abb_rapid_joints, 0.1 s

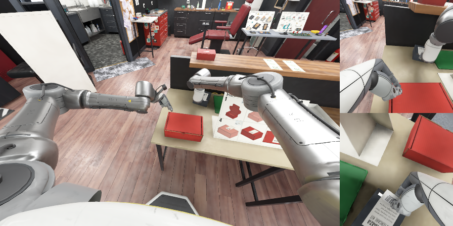R joints 85 19 -101 52 97 -62 -114, 822 -102 84, 68 -19 -70, -68 19 -71, 0, tips 17 41 133, 19 55 134, 7 48 71, -11 45 63. L joints 60 59 -76 121 43 -53 117, 616 95 153, -10 -60 -79, -93 -23 30, 0, tips 17 -42 134, 19 -55 135, 7 -47 74, -11 -45 66. Torso joints 733. Base. Head 10 48. Camera 135 15 659, 65 12 -75, 17 -98 0
T_ROB_R: MoveAbsJ [85.4,19.1,-101.1,52.1,96.8,-61.6,-113.7], vmax, fine, tool0;
T_ROB_R: g_MoveTo 0.0;
T_ROB_R: Set_thumb [17.1,40.9,133.1];
T_ROB_R: Set_index [18.8,54.5,134.0];
T_ROB_R: Set_middle [7.1,47.5,71.2];
T_ROB_R: Set_ring [-11.1,44.5,63.0];
T_ROB_L: MoveAbsJ [59.6,58.5,-76.3,120.8,43.1,-52.8,117.4], vmax, fine, tool0;
T_ROB_L: g_MoveTo 0.0;
T_ROB_L: Set_thumb [17.1,-42.0,134.2];
T_ROB_L: Set_index [18.7,-54.9,135.5];
T_ROB_L: Set_middle [6.9,-47.2,73.8];
T_ROB_L: Set_ring [-11.0,-45.0,65.6];
Set_torso [732.9];
Set_base [0.0,0.0,0.0];
Set_head [10.0,48.0];

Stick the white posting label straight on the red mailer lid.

T_ROB_R: MoveAbsJ [87.6,20.3,-102.5,54.3,99.0,-61.7,-113.0], vmax, fine, tool0;
T_ROB_R: Set_thumb [17.8,50.3,130.2];
T_ROB_R: Set_index [19.6,49.4,131.9];
T_ROB_R: Set_middle [7.1,48.0,68.2];
T_ROB_R: Set_ring [-11.1,44.8,61.4];
T_ROB_L: MoveAbsJ [59.7,58.7,-76.3,121.1,43.1,-52.9,117.5], vmax, fine, tool0;
T_ROB_L: Set_thumb [18.1,-45.2,133.3];
T_ROB_L: Set_index [19.5,-51.6,134.5];
T_ROB_L: Set_middle [6.9,-47.1,74.3];
T_ROB_L: Set_ring [-11.0,-45.0,65.5];
Set_torso [732.0];
Set_base [0.1,0.0,0.0];
